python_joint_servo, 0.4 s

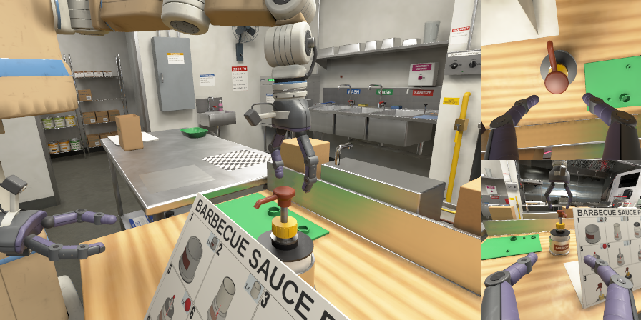R joints 0 -5 -39 78 -21 -5 83, 337 152 203, 47 86 -20, 88 -48 0, 75, tips 0 -46 146, 0 45 146. L joints 83 26 -72 8 -83 -16 53, 488 460 252, 2 2 -100, -96 28 -1, 70, tips 0 43 146, 0 -44 146. Torso joints 744. Camera 806 59 436, -73 63 -28, 66 75 -5
right.servo_j([0.005, -0.090, -0.683, 1.354, -0.363, -0.082, 1.446])
right.gripper.move(0.075)
right.move_thumb(0.000, -0.046, 0.146)
right.move_index(0.000, 0.045, 0.146)
left.servo_j([1.441, 0.453, -1.250, 0.136, -1.457, -0.286, 0.931])
left.gripper.move(0.070)
left.move_thumb(0.000, 0.043, 0.146)
left.move_index(0.000, -0.044, 0.146)
torso.move(0.744)

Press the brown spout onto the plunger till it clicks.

right.servo_j([0.004, -0.092, -0.678, 1.346, -0.367, -0.076, 1.441])
left.servo_j([1.437, 0.570, -1.209, 0.171, -1.462, -0.314, 0.860])
left.move_thumb(0.000, 0.044, 0.146)
torso.move(0.745)
